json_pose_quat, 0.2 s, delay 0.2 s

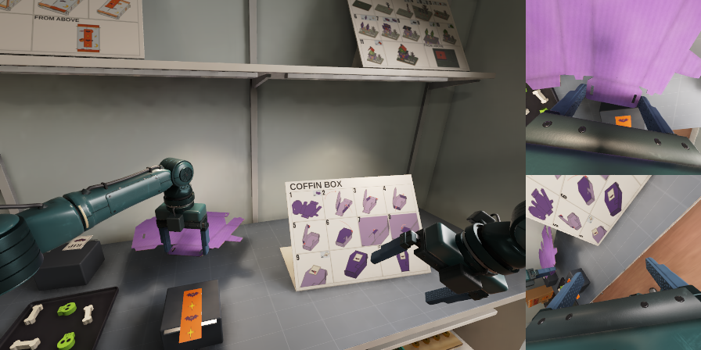R 470 -239 1032, 46 40 -79, -21 -82 -54, 110. L 613 228 972, 1 0 -100, -6 -100 0, 92. Base. Head 3 19. Camera 124 5 1344, 94 5 -33, 5 -100 0
{"right": {"position": [0.470, -0.239, 1.032], "rotation": [0.252, -0.932, 0.167, -0.199], "gripper": 0.110}, "left": {"position": [0.613, 0.228, 0.972], "rotation": [0.000, 1.000, -0.028, 0.005], "gripper": 0.092}, "base": [0.000, 0.000, 0.000], "head": [0.049, 0.330]}

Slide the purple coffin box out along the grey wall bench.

{"right": {"position": [0.469, -0.239, 1.033], "rotation": [0.252, -0.932, 0.167, -0.201]}, "left": {"position": [0.612, 0.228, 0.973], "rotation": [0.000, 1.000, -0.027, 0.007], "gripper": 0.089}, "base": [-0.064, -0.012, 0.047]}
